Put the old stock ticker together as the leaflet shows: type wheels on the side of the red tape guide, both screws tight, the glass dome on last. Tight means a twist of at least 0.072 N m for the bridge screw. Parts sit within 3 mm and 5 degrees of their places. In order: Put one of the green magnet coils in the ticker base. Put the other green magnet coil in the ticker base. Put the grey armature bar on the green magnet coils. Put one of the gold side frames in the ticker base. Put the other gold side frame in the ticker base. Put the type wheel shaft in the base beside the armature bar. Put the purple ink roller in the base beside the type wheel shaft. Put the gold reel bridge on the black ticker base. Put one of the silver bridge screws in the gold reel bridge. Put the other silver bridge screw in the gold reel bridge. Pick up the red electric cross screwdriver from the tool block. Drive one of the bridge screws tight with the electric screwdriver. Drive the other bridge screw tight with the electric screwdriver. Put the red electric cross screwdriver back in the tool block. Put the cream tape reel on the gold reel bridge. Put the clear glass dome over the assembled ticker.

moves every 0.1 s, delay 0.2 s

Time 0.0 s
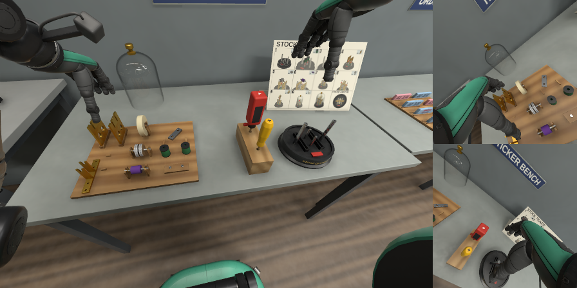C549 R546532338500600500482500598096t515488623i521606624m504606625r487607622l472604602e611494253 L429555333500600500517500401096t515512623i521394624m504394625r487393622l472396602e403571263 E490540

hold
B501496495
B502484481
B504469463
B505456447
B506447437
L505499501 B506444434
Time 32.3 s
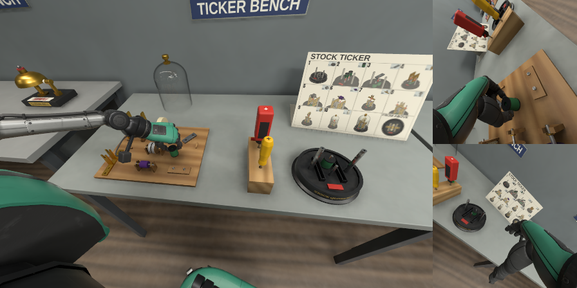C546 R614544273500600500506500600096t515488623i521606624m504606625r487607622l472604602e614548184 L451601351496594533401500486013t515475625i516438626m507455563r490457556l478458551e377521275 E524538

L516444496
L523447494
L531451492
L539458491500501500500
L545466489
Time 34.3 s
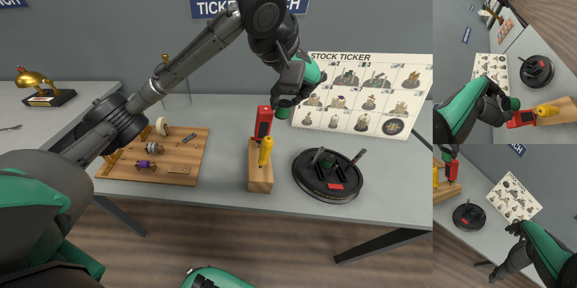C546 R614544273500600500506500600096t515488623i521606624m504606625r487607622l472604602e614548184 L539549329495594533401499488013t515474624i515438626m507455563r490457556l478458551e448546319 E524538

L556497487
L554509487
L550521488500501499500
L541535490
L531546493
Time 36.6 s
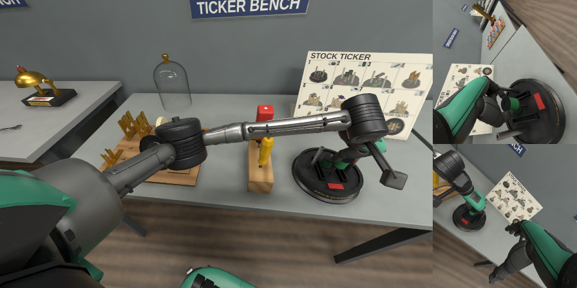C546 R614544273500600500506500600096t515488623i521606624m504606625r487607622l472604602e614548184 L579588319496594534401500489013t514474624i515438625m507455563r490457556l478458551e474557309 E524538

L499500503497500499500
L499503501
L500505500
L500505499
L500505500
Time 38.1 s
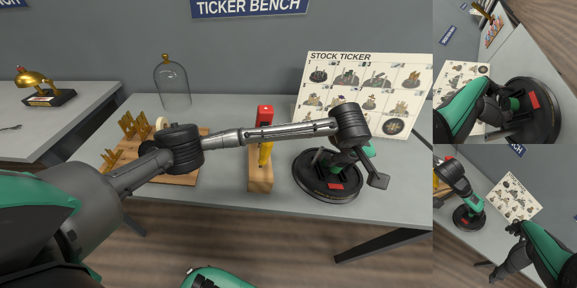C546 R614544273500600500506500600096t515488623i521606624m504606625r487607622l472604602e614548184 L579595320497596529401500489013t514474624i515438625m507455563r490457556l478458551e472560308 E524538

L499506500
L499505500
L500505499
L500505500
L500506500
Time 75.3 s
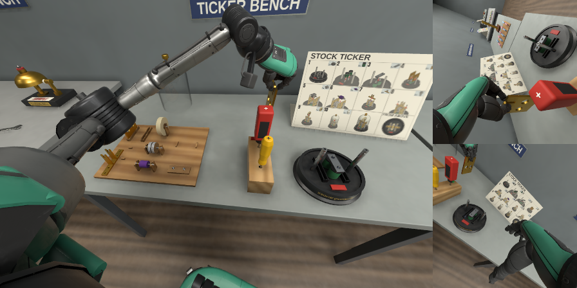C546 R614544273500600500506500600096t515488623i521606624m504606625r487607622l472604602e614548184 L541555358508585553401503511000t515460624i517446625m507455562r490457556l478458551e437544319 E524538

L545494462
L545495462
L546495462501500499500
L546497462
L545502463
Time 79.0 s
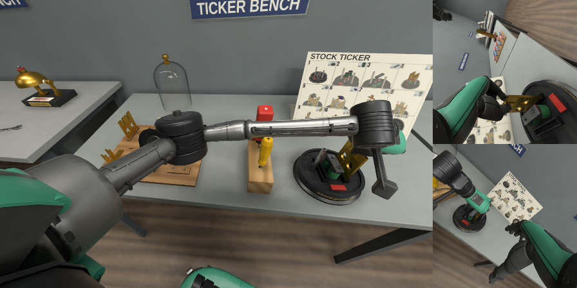C546 R614544273500600500506500600096t515488623i521606624m504606625r487607622l472604602e614548184 L587583320510584554401507508000t515460624i517446625m507455562r490457556l478458551e475554310 E524538

L499504500
hold
hold
L500499499
hold
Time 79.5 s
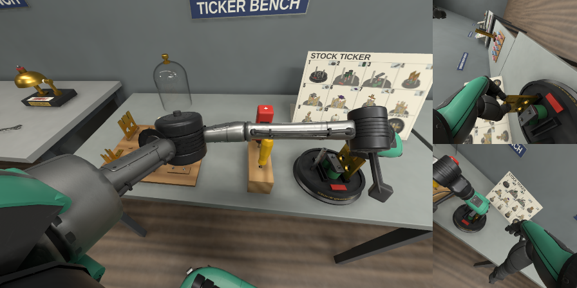C546 R614544273500600500506500600096t515488623i521606624m504606625r487607622l472604602e614548184 L587585320510584554401507508000t515460624i517446625m507455562r490457556l478458551e475554310 E524538

hold
L499500500t504476489i504524488
Lt501491497i501509497
Lt500501500i500499500
Lt500501500i500499500
Lt500501500i500499500
Lt500502500i499499500
Li499498499
Li500498499
hold
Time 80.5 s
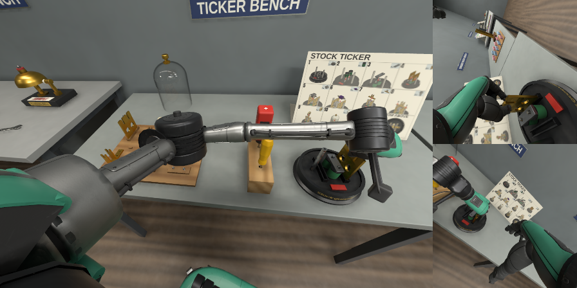C546 R614544273500600500506500600096t515488623i521606624m504606625r487607622l472604602e614548184 L587585320510584554401507508000t515463624i516443626m507455562r490457556l478458551e475554310 E524538

Lt500501500m500500501r500501501l500500501
L500497500t500502500m500501505r500502503l500501504
L500486500i499500501m500501504r500503504l500501503
L500472500i499500501m500501507r500501506l501502505
L498457500r500500504l500500503
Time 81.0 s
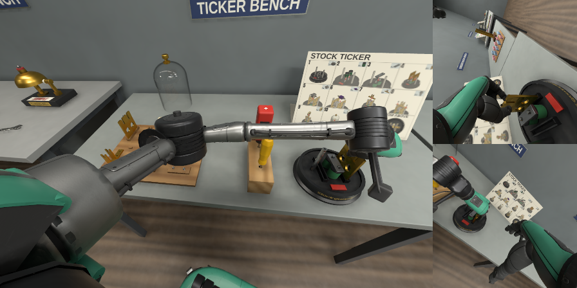C546 R614544273500600500506500600096t515488623i521606624m504606625r487607622l472604602e614548184 L587584320510584554401507508002t515465624i516441625m507456566r490459559l478459554e475553310 E524538

L495449501m499499504r500500504l500500503
L490444503m499500502
L484444505m500500502r500500502l501500501e494473508
L475448508i500499500m500500502r500500502l501500501e485475511
L466455511t500503501i500497500m500500502
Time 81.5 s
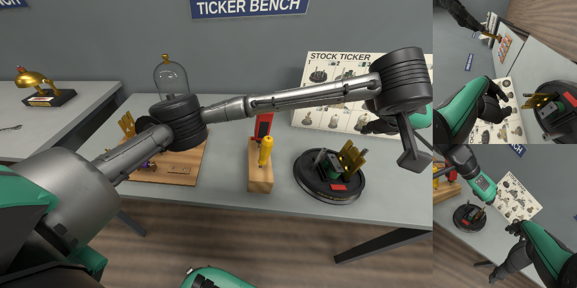C546 R614544273500600500506500600096t515488623i521606624m504606625r487607622l472604602e614548184 L583559321511584554401507508002t515466624i516441626m506456572r490460564l478460558e474543313 E524538

L455470515499500501500t500504501i499496500l500501501
L448483517t500503500
L444498518
L444507518499500501500i500499500l501500501
L444511518
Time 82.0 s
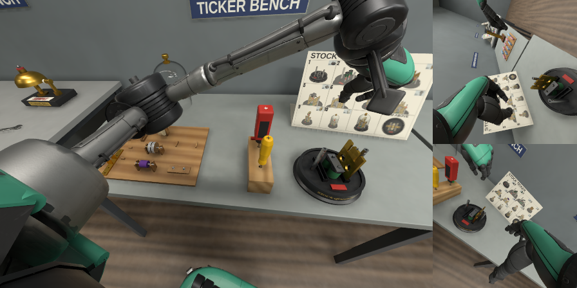C546 R614544273500600500506500600096t515488623i521606624m504606625r487607622l472604602e614548184 L561545328511584553401507508008t515469624i515437626m506456574r490460566l478461559e456539319 E524538

L444512518499501502500e443509498
L444513518e442507494
L444513518e442506489
L444514518
L444513519499500501500
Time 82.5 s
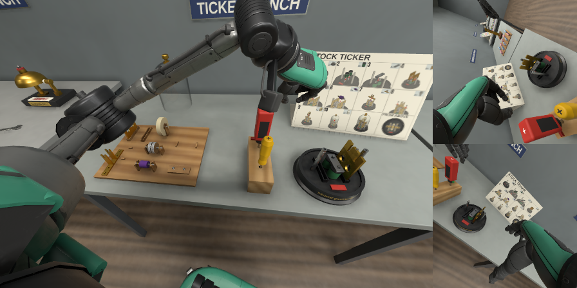C546 R614544273500600500506500600096t515488623i521606624m504606625r487607622l472604602e614548184 L534551337510584553401506510008t515469624i515437626m506456574r490460566l479461560e428544318 E524538

L443514518499500502500
L444512518
L444512518499500502500
L444512518499501501500
L444512518499501501500
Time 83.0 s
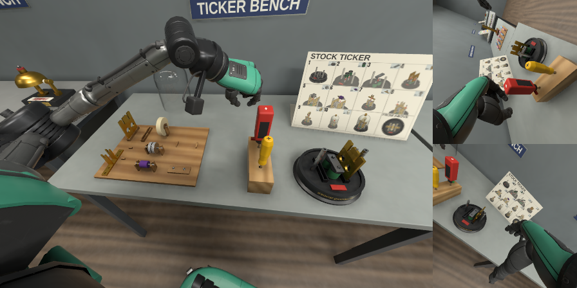C546 R614544273500600500506500600096t515488623i521606624m504606625r487607622l472604602e614548184 L506557346509585552401505510008t515469624i515437626m506456574r490460566l479461560e401544305 E524538

L444512518
L445511518
L445512518499500501500
L445511518
L444512518500501502500
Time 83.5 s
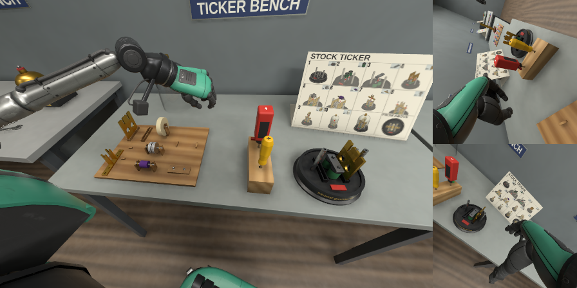C546 R614544273500600500506500600096t515488623i521606624m504606625r487607622l472604602e614548184 L478564355509586551401504511008t515469624i515437626m506456574r490460566l479461560e383534287 E524538

L444511518
L444512518
L445512518499500501500
L445512518e497497492
L444511518499501501500
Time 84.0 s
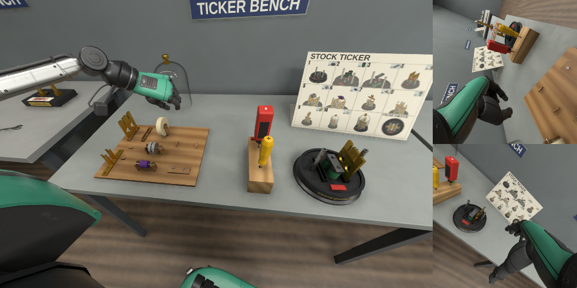C546 R614544273500600500506500600096t515488623i521606624m504606625r487607622l472604602e614548184 L450570364509586550401503512008t515469624i515437626m506456574r490460566l479461560e377524276 E524538

L444511518
L444511517499500502500
L445511517
L445512517500500502500
L445513517500501501500
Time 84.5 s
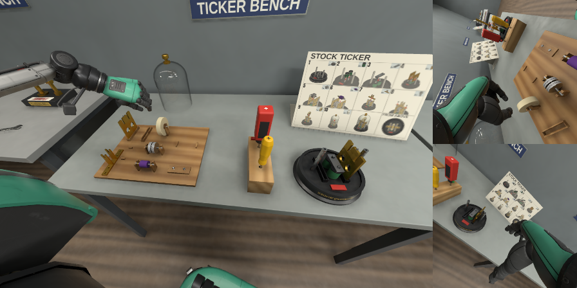C546 R614544273500600500506500600096t515488623i521606624m504606625r487607622l472604602e614548184 L422575373508587549401502513008t515469624i515437626m506456574r490460566l479461560e376525275 E524538

L448514516
L454514515499500501500
L467514510
L480513506
L491508503
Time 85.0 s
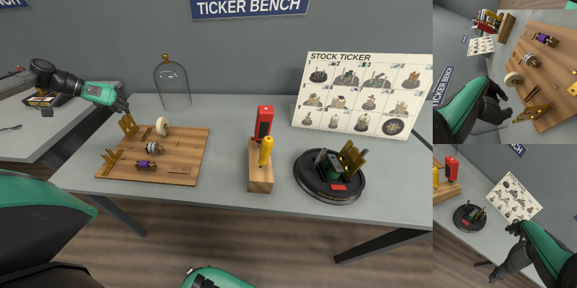C546 R614544273500600500506500600096t515488623i521606624m504606625r487607622l472604602e614548184 L398582381508587549401502514008t515469624i515437626m506456574r490460566l479461560e380531282 E524538

L496504502
L499501501500500501500
hold
hold
hold
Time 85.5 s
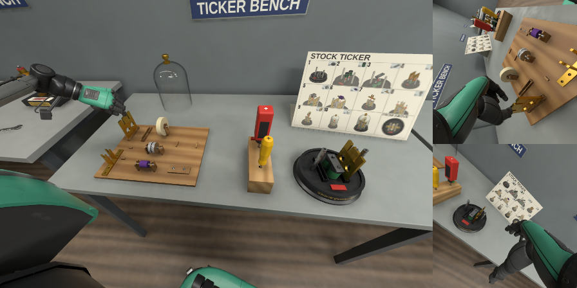C546 R614544273500600500506500600096t515488623i521606624m504606625r487607622l472604602e614548184 L396584382507587549401501514008t515469624i515437626m506456574r490460566l479461560e380532284 E524538

L500507501501500501500
L501515503
L501519502
L501516501
L500509500
L500503500
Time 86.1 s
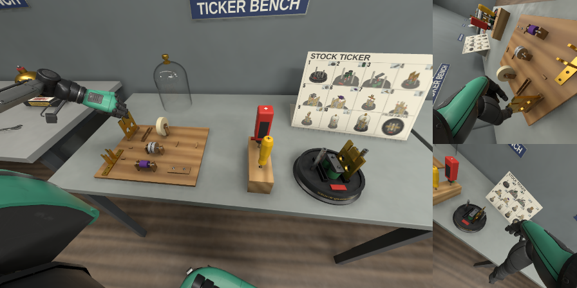C546 R614544273500600500506500600096t515488623i521606624m504606625r487607622l472604602e614548184 L396590382506587549401500514008t515469624i515437626m506456574r490460566l479461560e381534285 E524538

hold
Lt500498500i500503500
Lt500495500i500505500
L500500500i500506500
Lt500496500i501506500
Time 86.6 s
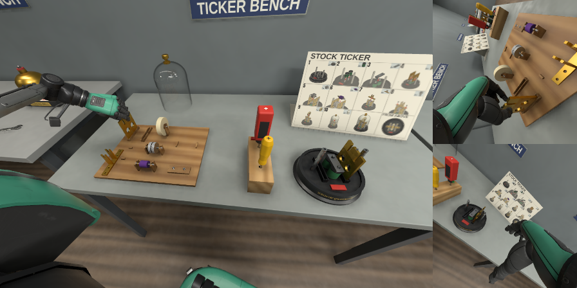C546 R614544273500600500506500600096t515488623i521606624m504606625r487607622l472604602e614548184 L396592382506587549401500514005t515467624i515440626m506456574r490460566l479461560e381534285 E524538

Lt500496500i501506500
Lt500496500i501506499
Lt500499500i500504499
Lt501487495i502514494m500500499r500500498l500500499
Lt503474488i505525487m500500497r500500497l500500497
Lt505466482i507532481
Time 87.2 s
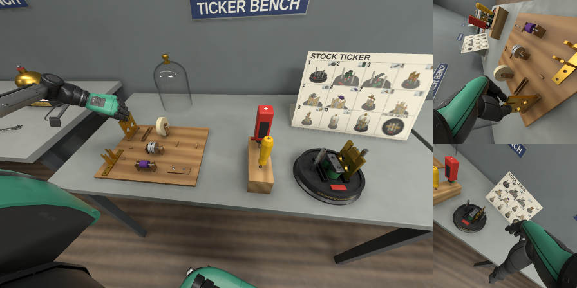C546 R614544273500600500506500600096t515488623i521606624m504606625r487607622l472604602e614548184 L396592382506587549401500514000t515463625i516447626m506456574r490460566l479461560e381534285 E524538

Lm500500497r500500497l501500497
Li507532481m500500497r500500497
Lm500500497r500500497l501499498
Lm500500497r500500497l500500498
hold
Lm500500497r500499497l500500498
